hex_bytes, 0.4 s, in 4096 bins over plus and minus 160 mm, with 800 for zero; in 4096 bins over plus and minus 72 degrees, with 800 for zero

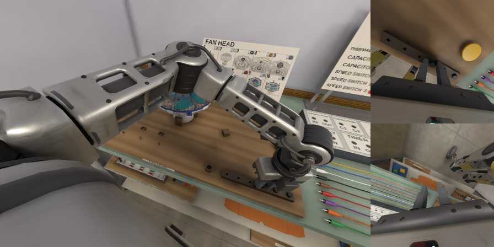R 400 215 -131, 1 100 0, -95 1 -30, 25. L 237 429 152, 0 100 0, 100 0 -3, 22. Base. Head 32 47. Camera 477, 0 73 68, 100 0 0

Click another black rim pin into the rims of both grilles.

800800800800800800C628017FF8058008007F9FFF800800800800800
